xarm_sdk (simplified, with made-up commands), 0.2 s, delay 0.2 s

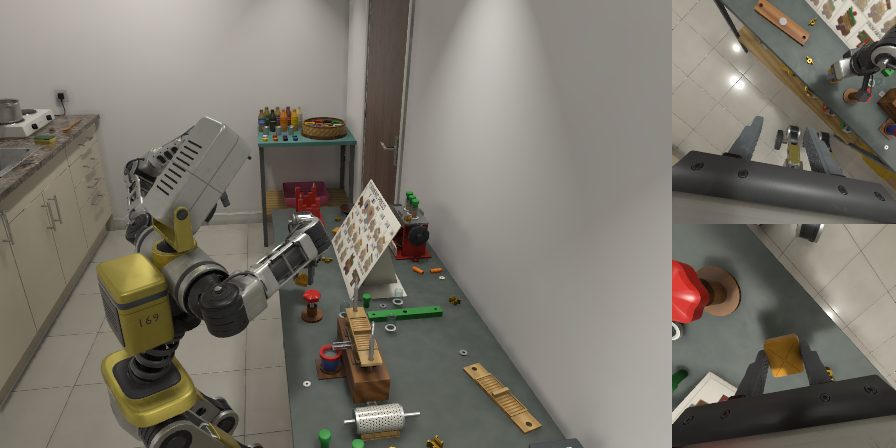R 478 95 62, 0 0 -100, -45 89 0, 44. L 295 271 333, 30 0 -96, 0 -100 0, 57. Base. Camera -307 -1011 911, 58 69 -43, 77 -63 2
right.set_servo_cartesian([477.7, 95.2, 62.5, 179.9, 0.2, -153.5])
right.set_gripper_position(337)
left.set_servo_cartesian([295.0, 270.6, 332.9, 179.9, -17.2, 0.1])
left.set_gripper_position(438)
base.move(0.0, 0.0, 0.0)

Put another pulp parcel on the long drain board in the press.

right.set_servo_cartesian([441.0, 49.7, 123.1, 179.9, 0.1, -146.4])
right.set_gripper_position(326)
left.set_servo_cartesian([294.9, 270.6, 333.0, 179.9, -17.2, 0.1])
